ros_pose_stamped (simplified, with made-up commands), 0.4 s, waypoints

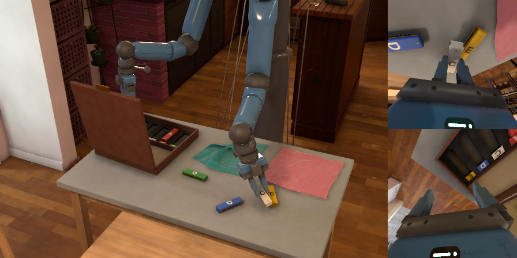R 534 -110 926, 5 0 -100, 0 100 0, 94. L 285 588 835, -21 34 -92, -96 9 25, 25. Base. Camera 1012 1687 1875, -34 -78 -52, -91 41 -2
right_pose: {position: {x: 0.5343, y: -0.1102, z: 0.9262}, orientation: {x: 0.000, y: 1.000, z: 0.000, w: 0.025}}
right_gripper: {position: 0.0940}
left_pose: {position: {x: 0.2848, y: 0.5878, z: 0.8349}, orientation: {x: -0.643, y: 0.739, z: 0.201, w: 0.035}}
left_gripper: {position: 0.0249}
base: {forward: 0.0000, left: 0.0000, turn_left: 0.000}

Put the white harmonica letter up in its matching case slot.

right_pose: {position: {x: 0.5341, y: -0.1107, z: 0.9263}, orientation: {x: 0.000, y: 1.000, z: 0.000, w: 0.025}}
left_pose: {position: {x: 0.3217, y: 0.4456, z: 0.8524}, orientation: {x: -0.516, y: 0.824, z: 0.188, w: 0.139}}
left_gripper: {position: 0.0000}
base: {forward: 0.0000, left: 0.0001, turn_left: 0.000}
